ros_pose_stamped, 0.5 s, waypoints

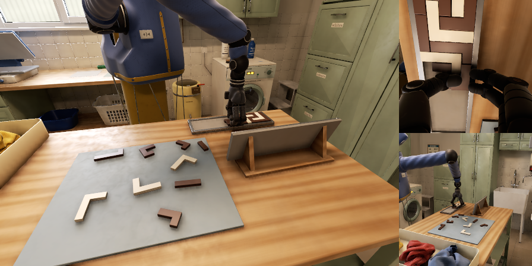R 688 94 28, 1 0 -100, 91 -42 1, 12, tips 0 -18 158, 15 16 160, -15 16 160. Camera 1202 -486 430, -69 51 -52, 60 80 -1
pose: {position: {x: 0.6881, y: 0.0936, z: 0.0277}, orientation: {x: 0.842, y: 0.539, z: 0.002, w: 0.003}}
gripper: {position: 0.0122}
thumb: {thumb_x: 0.0000, thumb_y: -0.0182, thumb_z: 0.1584}
index: {index_x: 0.0152, index_y: 0.0164, index_z: 0.1600}
middle: {middle_x: -0.0152, middle_y: 0.0165, middle_z: 0.1598}

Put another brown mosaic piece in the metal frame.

pose: {position: {x: 0.6884, y: 0.0934, z: 0.0281}, orientation: {x: 0.842, y: 0.539, z: 0.001, w: -0.001}}
gripper: {position: 0.0151}
thumb: {thumb_x: 0.0000, thumb_y: -0.0203, thumb_z: 0.1584}
index: {index_x: 0.0152, index_y: 0.0184, index_z: 0.1601}
middle: {middle_x: -0.0152, middle_y: 0.0185, middle_z: 0.1599}
